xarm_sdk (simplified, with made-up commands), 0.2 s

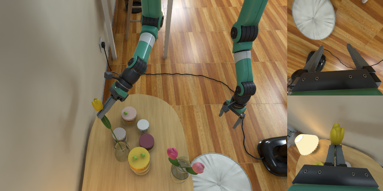R 265 -411 298, 54 -66 -52, -84 -38 -39, 3. L 218 201 66, 9 -2 -100, -86 -51 -6, 80. Base. Camera 679 -256 991, -58 3 -81, 8 100 -2
right.set_servo_cartesian([265.3, -411.0, 298.1, -143.2, -49.8, -95.3])
right.set_gripper_position(37)
left.set_servo_cartesian([218.5, 201.4, 65.9, -176.4, -3.6, -59.3])
left.set_gripper_position(850)
base.move(0.0, 0.0, 0.0)

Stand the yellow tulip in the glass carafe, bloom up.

right.set_servo_cartesian([245.1, -426.6, 360.3, -142.7, -50.2, -95.7])
right.set_gripper_position(60)
left.set_servo_cartesian([218.5, 201.3, 66.3, -176.4, -3.6, -59.3])
